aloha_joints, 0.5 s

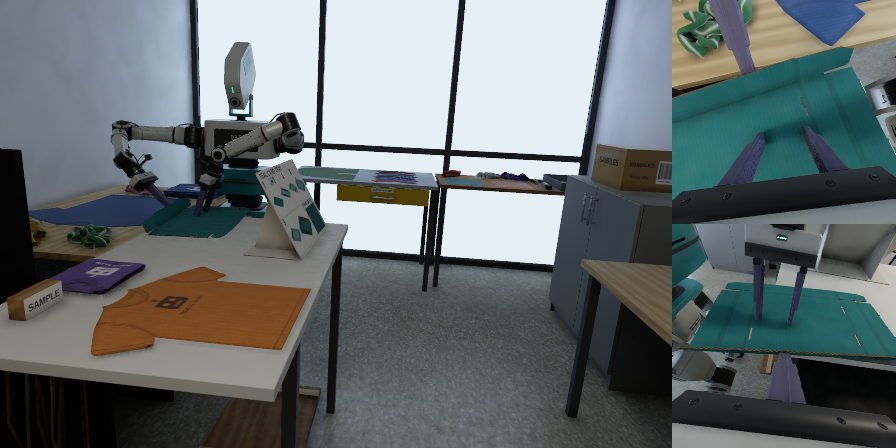R joints 105 73 -123 107 -42 53 -81, 407 -204 41, 1 73 -68, 100 -1 0, 0. L joints 109 11 -116 105 -72 45 -11, 374 -76 18, -3 -34 -94, -100 9 0, 70. Torso joints 332. Base. Camera 2278 708 480, -96 -11 -24, -12 99 4
[1.903, 0.185, -2.033, 1.826, -1.258, 0.780, -0.191, 0.55, 1.834, 1.270, -2.139, 1.874, -0.730, 0.918, -1.406, 0.00, 0.332, 0.000, 0.000, 0.000]

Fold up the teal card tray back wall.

[1.894, 0.181, -2.037, 1.822, -1.266, 0.768, -0.191, 0.55, 1.885, 1.196, -2.158, 1.939, -0.846, 0.867, -1.224, 0.00, 0.332, 0.000, 0.000, 0.000]
